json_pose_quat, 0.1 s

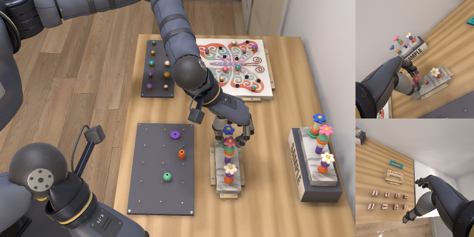R 587 -186 243, 0 0 -100, 100 0 0, 96, tips 15 -12 123, 21 106 124, 4 106 125, -13 107 122, -28 104 102. L 627 233 103, 0 0 -100, -94 -35 0, 24, tips 15 -27 124, 24 -66 125, 6 -66 125, -10 -40 60, -21 -40 54. Camera 782 -426 890, -28 62 -73, 91 41 0
{"right": {"position": [0.587, -0.186, 0.243], "rotation": [0.001, -0.707, -0.707, 0.000], "gripper": 0.096, "thumb": [0.015, -0.012, 0.123], "index": [0.021, 0.106, 0.124], "middle": [0.004, 0.106, 0.125], "ring": [-0.013, 0.107, 0.122], "little": [-0.028, 0.104, 0.102]}, "left": {"position": [0.627, 0.233, 0.103], "rotation": [0.001, -0.821, 0.570, 0.003], "gripper": 0.024, "thumb": [0.015, -0.027, 0.124], "index": [0.024, -0.066, 0.125], "middle": [0.006, -0.066, 0.125], "ring": [-0.010, -0.040, 0.060], "little": [-0.021, -0.040, 0.054]}}

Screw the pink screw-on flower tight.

{"right": {"position": [0.587, -0.185, 0.243], "rotation": [0.000, -0.707, -0.707, 0.000]}, "left": {"position": [0.627, 0.232, 0.103], "rotation": [0.000, -0.669, 0.743, -0.001], "gripper": 0.009, "thumb": [0.015, -0.042, 0.121], "index": [0.023, -0.059, 0.124], "middle": [0.006, -0.060, 0.123], "ring": [-0.010, -0.041, 0.058], "little": [-0.021, -0.041, 0.052]}}
